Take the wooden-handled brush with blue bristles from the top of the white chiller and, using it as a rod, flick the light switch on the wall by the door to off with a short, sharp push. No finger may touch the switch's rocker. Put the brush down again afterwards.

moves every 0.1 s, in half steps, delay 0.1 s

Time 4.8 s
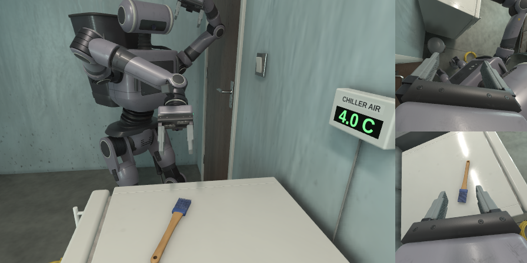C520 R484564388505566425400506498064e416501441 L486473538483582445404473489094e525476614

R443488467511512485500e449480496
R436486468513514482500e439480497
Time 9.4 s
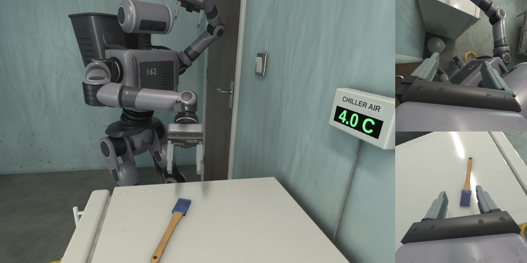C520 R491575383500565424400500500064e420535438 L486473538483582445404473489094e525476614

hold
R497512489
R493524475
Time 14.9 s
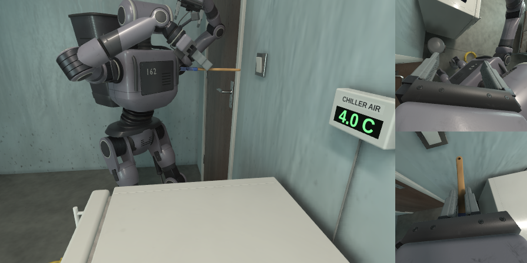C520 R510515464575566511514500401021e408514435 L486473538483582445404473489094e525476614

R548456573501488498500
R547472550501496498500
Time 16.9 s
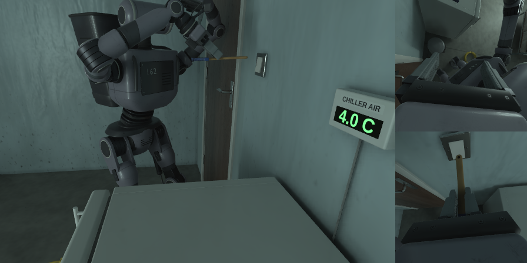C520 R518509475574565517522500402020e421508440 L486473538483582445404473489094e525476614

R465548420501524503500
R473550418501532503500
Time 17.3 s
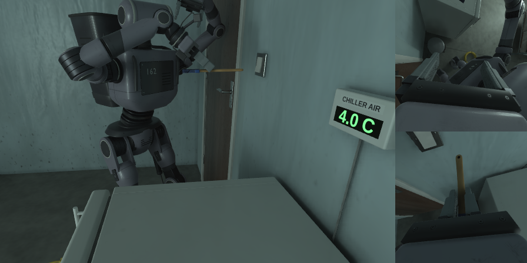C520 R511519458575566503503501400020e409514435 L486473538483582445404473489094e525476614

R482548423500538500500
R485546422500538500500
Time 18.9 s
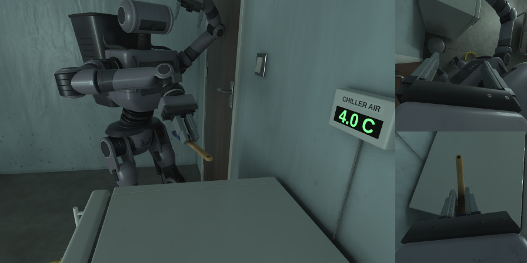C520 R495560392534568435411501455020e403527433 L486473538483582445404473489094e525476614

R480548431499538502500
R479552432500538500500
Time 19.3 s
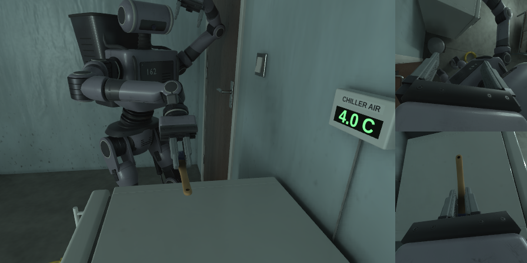C520 R490571376514568428402500482020e411530435 L486473538483582445404473489094e525476614

R482578439502526501500
R485586445500516500500
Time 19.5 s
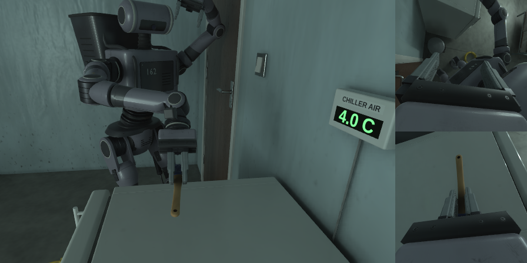C520 R488578369504568427400500494020e418533437 L486473538483582445404473489094e525476614

R491584463
R497572482498502499500
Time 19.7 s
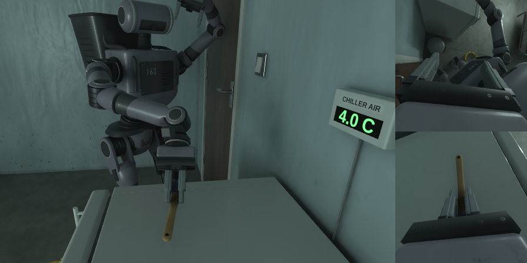C520 R486587364500568427400500500020e423537439 L486473538483582445404473489094e525476614

R499552495
R501534498
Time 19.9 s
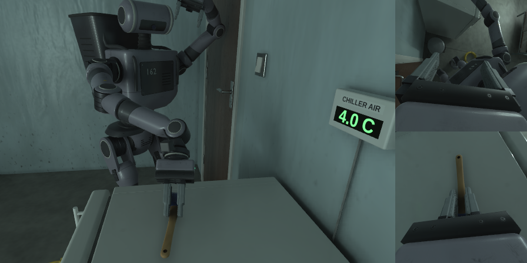C520 R486595362500568426400500500020e426541441 L486473538483582445404473489094e525476614

R500516500
hold
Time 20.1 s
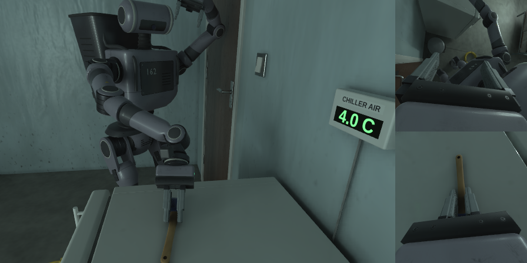C520 R486597362500568426400500500020e428543442 L486473538483582445404473489094e525476614

R502500501
hold
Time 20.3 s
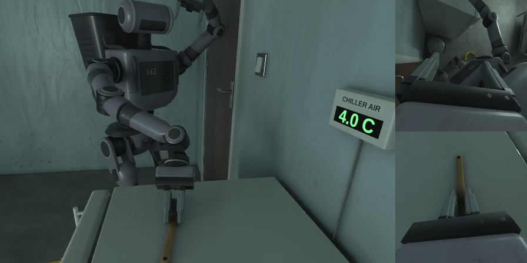C520 R486598362500568426400500500020e428543442 L486473538483582445404473489094e525476614

hold
R500500500500500500524
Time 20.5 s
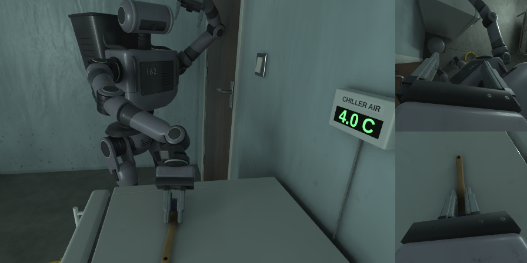C520 R486598362501568426400500499020e428543442 L486473538483582445404473489094e525476614

hold
hold
hold
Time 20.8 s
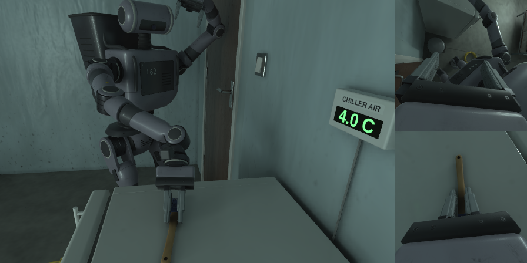C520 R486598362501568426400500499029e428543442 L486473538483582445404473489094e525476614

R500498500
R500486507
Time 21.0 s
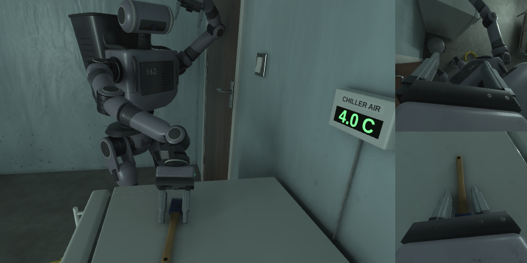C520 R486598362501568426400500499044e428543442 L486473538483582445404473489094e525476614

R500468516
R500446528
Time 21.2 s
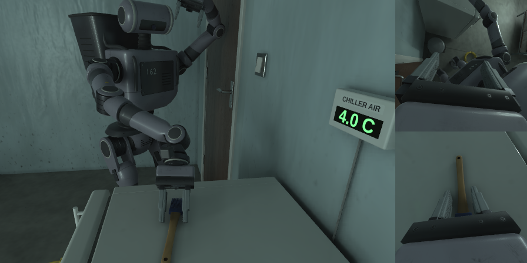C520 R486596363501568426400500500044e427543442 L486473538483582445404473489094e525476614

R499430541
R499422557
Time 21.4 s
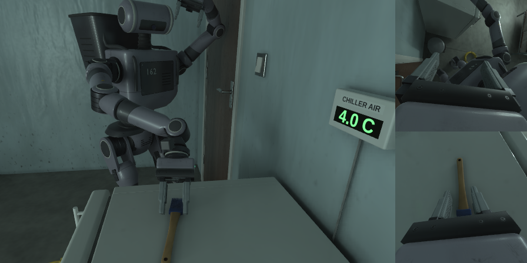C520 R486591366501568426400500499044e423540440 L486473538483582445404473489094e525476614

R499424566
R500430569
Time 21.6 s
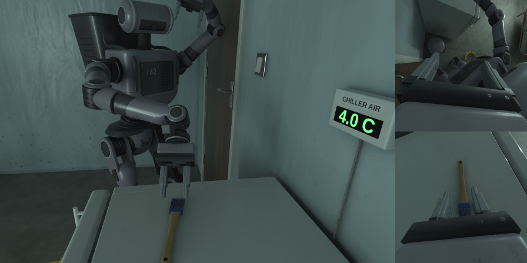C520 R486583372501568426400500499044e419536437 L486473538483582445404473489094e525476614

R499438566
R501452551
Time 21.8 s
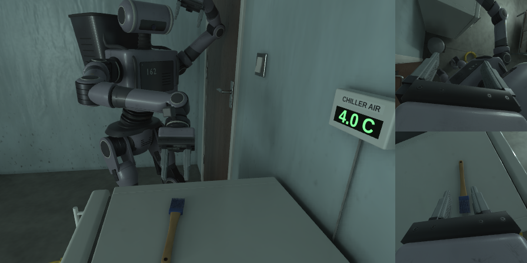C520 R486575379501567426400500499044e415533436 L486473538483582445404473489094e525476614

R501468535
R501484519
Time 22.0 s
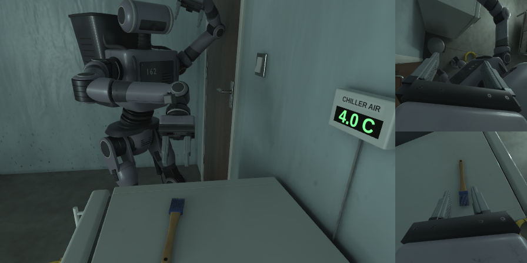C520 R486570385501567426400501499044e414531435 L486473538483582445404473489094e525476614

hold
hold
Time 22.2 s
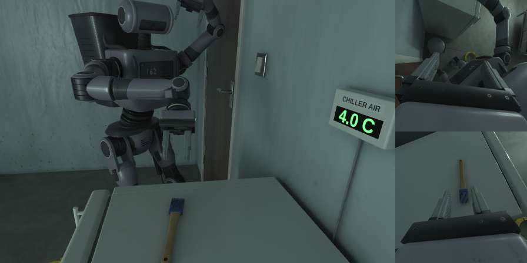C520 R486568387500568426400500500044e414531435 L486473538483582445404473489094e525476614

hold
hold
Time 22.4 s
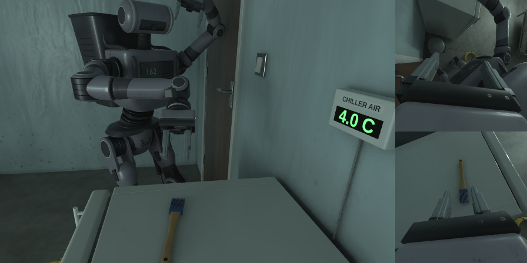C520 R486567387500568426400500500044e414531435 L486473538483582445404473489094e525476614

hold
hold
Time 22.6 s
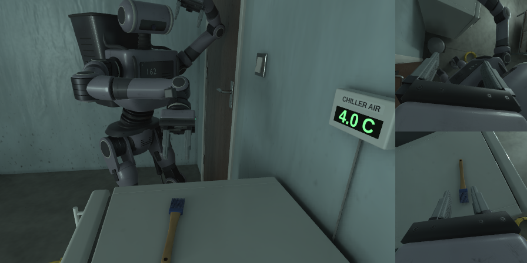C520 R486567387500568426400500500044e414531435 L486473538483582445404473489094e525476614

hold
hold
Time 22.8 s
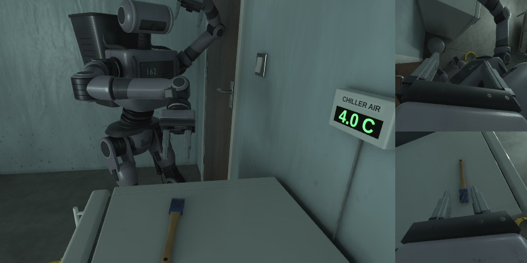C520 R486568387500568426400500500044e414531435 L486473538483582445404473489094e525476614

hold
hold
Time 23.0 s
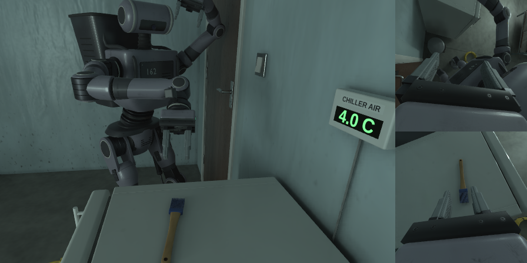C520 R486568387500568426400500500044e414531435 L486473538483582445404473489094e525476614

hold
hold
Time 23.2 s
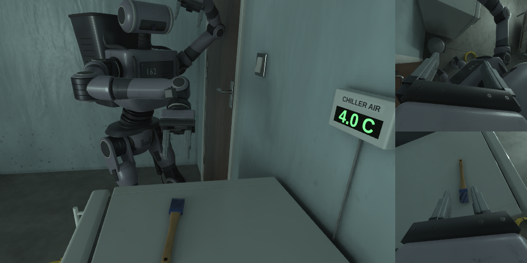C520 R486568387500568426400500500044e414531435 L486473538483582445404473489094e525476614

done
